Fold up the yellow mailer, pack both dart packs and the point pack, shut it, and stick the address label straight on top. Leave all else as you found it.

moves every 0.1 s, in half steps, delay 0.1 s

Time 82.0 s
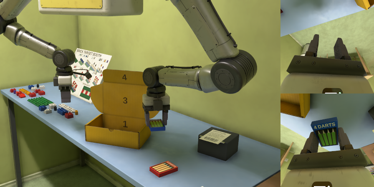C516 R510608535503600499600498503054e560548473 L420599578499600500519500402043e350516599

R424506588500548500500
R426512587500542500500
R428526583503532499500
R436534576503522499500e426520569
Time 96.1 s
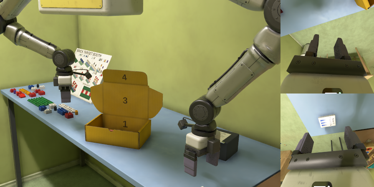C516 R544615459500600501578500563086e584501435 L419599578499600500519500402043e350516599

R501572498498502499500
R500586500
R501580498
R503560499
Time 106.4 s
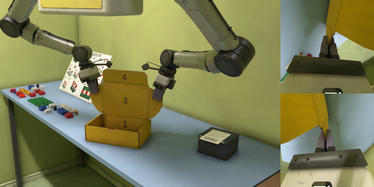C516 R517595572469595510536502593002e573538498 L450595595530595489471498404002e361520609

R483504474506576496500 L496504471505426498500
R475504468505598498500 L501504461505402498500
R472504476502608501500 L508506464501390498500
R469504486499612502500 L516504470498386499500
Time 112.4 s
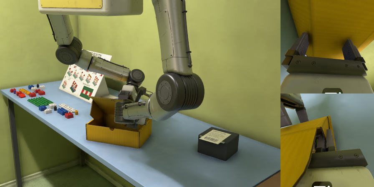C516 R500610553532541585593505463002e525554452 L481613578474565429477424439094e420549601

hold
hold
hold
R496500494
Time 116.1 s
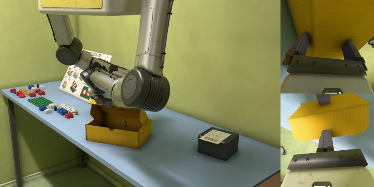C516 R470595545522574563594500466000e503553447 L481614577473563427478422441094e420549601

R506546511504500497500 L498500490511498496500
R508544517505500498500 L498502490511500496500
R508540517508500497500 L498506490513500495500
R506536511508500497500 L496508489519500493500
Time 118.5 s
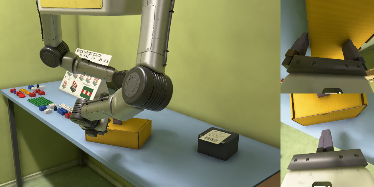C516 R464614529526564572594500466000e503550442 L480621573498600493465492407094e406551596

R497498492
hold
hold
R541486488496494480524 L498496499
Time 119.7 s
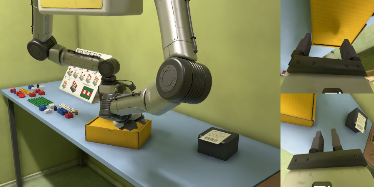C516 R504600518550550570578439488024e527540428 L461608578500600499465499406070e386541603

R598492475491490458500e563478492 L411484525503500499460
R601502477491490458500e565478497 L444490516502500501460
R601506477491490458500 L482496505500500500460
R602510475492490461500 L501500498500500500460
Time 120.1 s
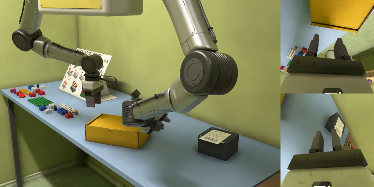C516 R526599512559538571556417498024e540535427 L449605582500600500465501406034e375534605

R599512478491490463500 L500500500500500500466
R593514480491490463500
R588518482491492463500
R572530492491492467500
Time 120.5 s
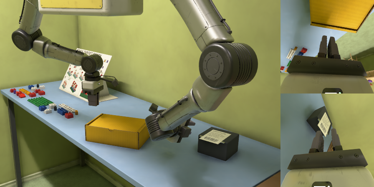C516 R546602508562525574530405508024e549531428 L449605582500600500465501406000e375534605

R554544503493494472500
R535556514495494478500
R520560518496496485500
R509540513497498492500
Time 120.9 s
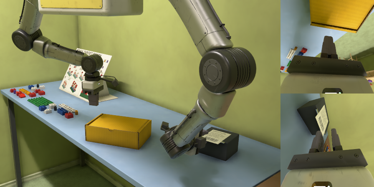C516 R555614510563517576512402512024e548538435 L449605582500600501465501406000e375534605

hold
R501502498498500499500
hold
R501500503
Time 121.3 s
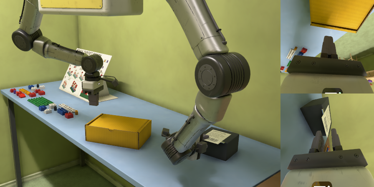C516 R556615510563517576511401513024e547539436 L449605582500600500465501406000e375534605

R513502515
R526506530
R530508536
R525508532
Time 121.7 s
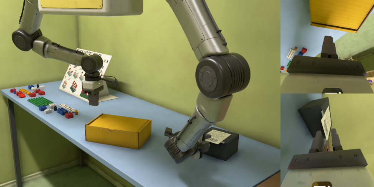C516 R560616516563517576511401513024e548540439 L449605582500600501465501406000e375534605

R518506522
R515502516
R507502510
R503500504
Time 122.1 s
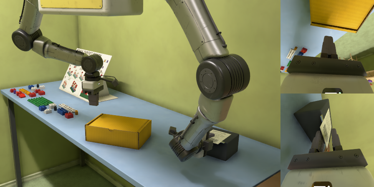C516 R563617519563517576511401513024e549542441 L449605582500600500465501406000e375534605

hold
R501500498500500500476
hold
hold
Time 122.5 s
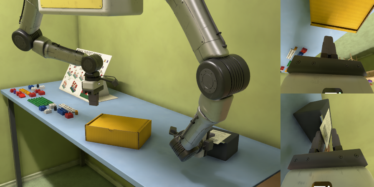C516 R563617519563517576511401513024e549542441 L449605582500600500465501406000e375534605

hold
hold
hold
hold
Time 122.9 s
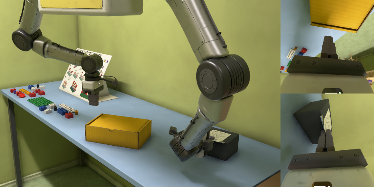C516 R563617519563517576511401513000e549542441 L449605582500600500465501406000e375534605

hold
R500492500
R500482500
R500474500
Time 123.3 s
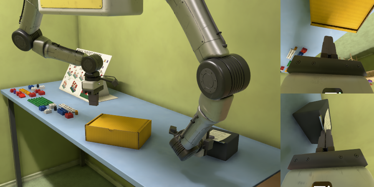C516 R563615520563517576511401513000e550541440 L449605582500600500465501406000e375534605

R498466499
R499458497e522476482
R497452501e524474482
R477450511500498500500
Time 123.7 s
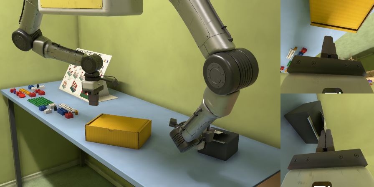C516 R563608519563517576511402514000e553537437 L449605582500600500465500406000e375534605

R451454519500494500500
R427468528500492500500
R414480537500490500500
R406490540503490499500
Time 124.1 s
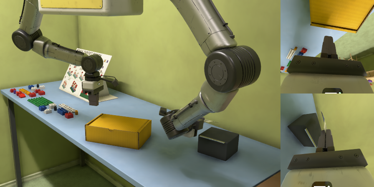C516 R549599525559518579510402515000e551537435 L449605582500600500465500406000e375534605

R404492539503490499500
R403494538500490500500
R404496541500488500500
R404498539500488500500
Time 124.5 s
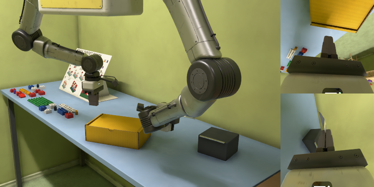C516 R528598534552517583509401515000e540544439 L449605582500600500465501406000e375534605

R404498539500488500500e453532529
R403502538500490500500e452530533
R404504541500490500500
R404504541500488500500
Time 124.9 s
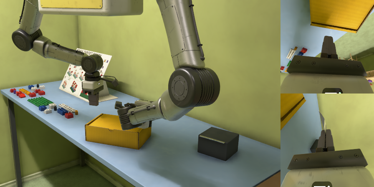C516 R507598542546517587508401515000e529551445 L449605582500600500465501406000e375534605

R406506540500488500500
R405508537500490500500
R404510539499490502500
R404510539499488502500
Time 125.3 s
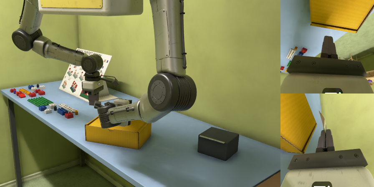C516 R486600551539517591507401516000e516556454 L449605582500600500465500406000e375534605

R412510536500490500500
R445506523500494500500
R481502507
hold
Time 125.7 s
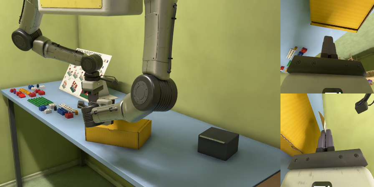C516 R473601556534517592506401516000e508558460 L449605582500600500465501406000e375534605

hold
R502516501
R504532502
R504538502497500501500
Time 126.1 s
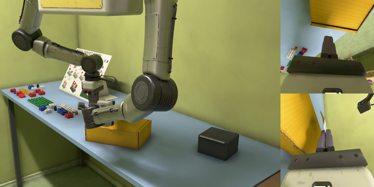C516 R474605556534517592506401516000e508558461 L449605582500600500465501406000e375534605

R502536501492500503500 L507502499
R500534500484500506500 L543508494
R499534497479500508500 L584514486
R501530494479498508500 L602518479
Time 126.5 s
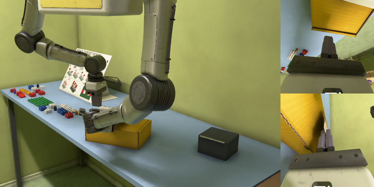C516 R474612556533528590510404526000e506558462 L458607580500600500465501406000e383539604

R500524496479498508500 L600522476
R497516496481500507500 L595528472500498500500
R499510497487500505500 L585534469
R499506497492500503500 L552534478500500500500
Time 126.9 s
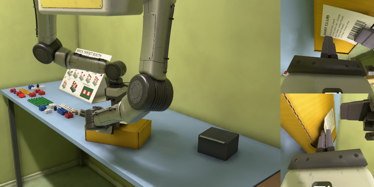C516 R474616555531541586514409538000e505558461 L478613574500600500466500406000e402549598

R500502500 L517532492
L497530501
L497524501
L500512500
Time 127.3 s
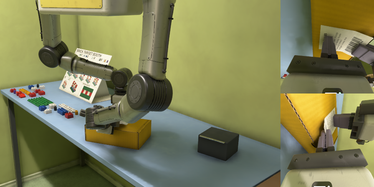C516 R474616555531542585514409540000e505558460 L480619573500600500465500406000e405551596

L500508500
L499496497
L498482490e497498507
L490480473e494500499
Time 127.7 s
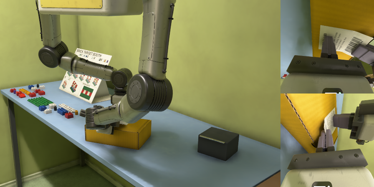C516 R474616555531542585514409540000e505558460 L480618572500600500465500406000e405551596

L484490459e491504487
L486506465
R500500500500500500510 L491518481
R500496500500500500509 L498522495
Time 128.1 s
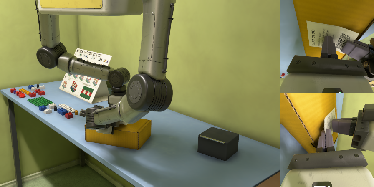C516 R474616555531542585514409540000e505558460 L478617566500600500465500406000e404551594

R500494500 L499518497
L500514500
hold
hold
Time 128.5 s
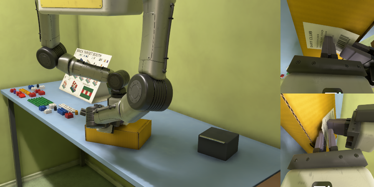C516 R474616556531542585514409540008e505557460 L477619566500600500465500406000e404552593

R500500496
R497498488
R493496477
R488490464
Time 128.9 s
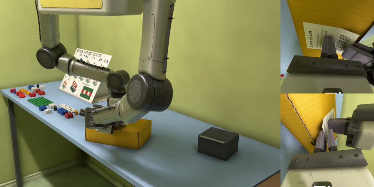C516 R473615553531542585514409540008e505557458 L477619566500600500465500406000e404552593

R484482453
R476472434495500502500
R471462420489500504500 L500510500
R470458418484500506500e497468430 L499496497
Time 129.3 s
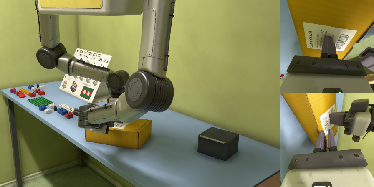C516 R468609540530546583516411543008e504553447 L477619566500600500465500406000e404552593

R475458426484500506500 L498482490
R485474457 L490478469
R495492487 L481486451
L483504457
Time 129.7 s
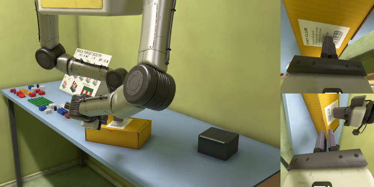C516 R464604529529553580518415550008e504548438 L476616561500600500465500406000e403552592

L492516474
L496522489
L498520499
L499512502
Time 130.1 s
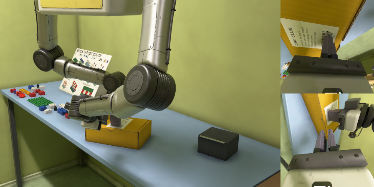C516 R464604529529553580518415549008e504548438 L474620556500600500465500406000e402554588

L502504501
L502490501
L502478501
L499480502
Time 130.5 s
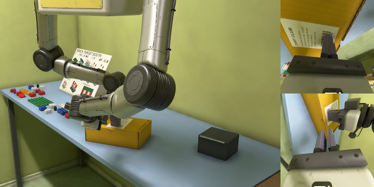C516 R464604530529553580518415549008e504548438 L474617556500600500465500406000e401554588

hold
hold
hold
R513488495500500500540 L490468502500500500540
R527478490500500500540 L477436507500500500540
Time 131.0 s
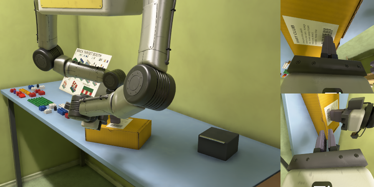C516 R465604529529553580518415549008e505548438 L474616556500600500465500406000e400553589

R533474487498500499540 L459432512500500500540
R532476488500500500540 L443442518500500500540
R532474488500500500540 L429448520499500502540
R532474488500502500540 L424452522499500502540
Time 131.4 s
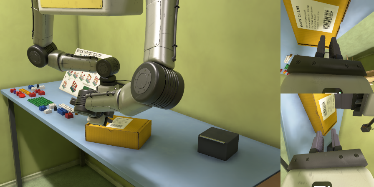C516 R472598527529553580518415550032e511545432 L464602559500600500465500406023e389547595

R532474488500502500540 L423454524500500500540e429450533
R529478489500500500540 L428458522500500500540
R520486494500500500540 L456474513500500500540
L483492503499500502539
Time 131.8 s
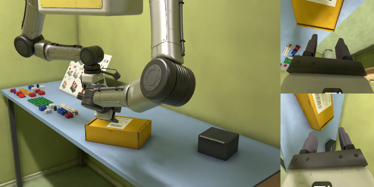C516 R478593524529553579518415550068e516542429 L448592564500600500465500406059e375538600

hold
L502500501500500500500
hold
hold
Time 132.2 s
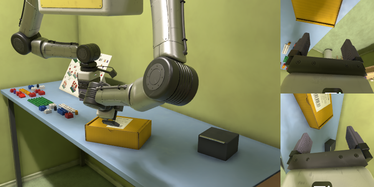C516 R479593524529553579519415550094e516542429 L448592564500600500465500406094e375538600

hold
hold
hold
hold
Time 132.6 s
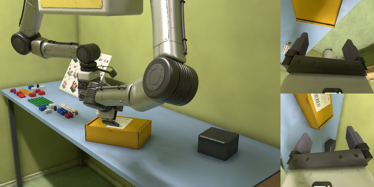C516 R479593524529553579519415550094e516542429 L448592564500600500465500406094e375538600

hold
hold
hold
hold
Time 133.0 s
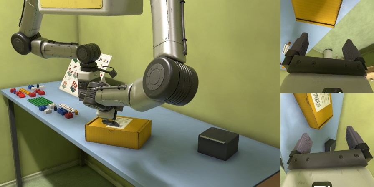C516 R479593524529553579519415550094e516542429 L448592564500600500465500406094e375538600

done
